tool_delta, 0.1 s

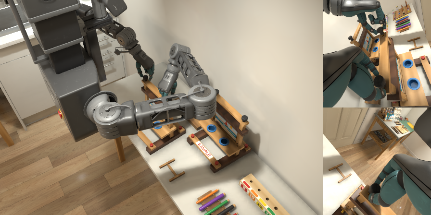R 0 1044 1020, 1 100 3, -62 3 -78, 12, tips 16 27 124, 16 64 125, 6 45 63, -10 43 56. L -115 1052 1184, 0 100 -1, -85 1 53, 20, tips 15 -22 124, 15 -71 126, 7 -43 74, -10 -40 66. Base. Camera 1366, -2 73 68, 100 3 0

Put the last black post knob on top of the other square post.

R500500506500500500488t501513497i502488497r500500500 L500500500500500500501t500500500i500501500m500500499r500500500 B500500500
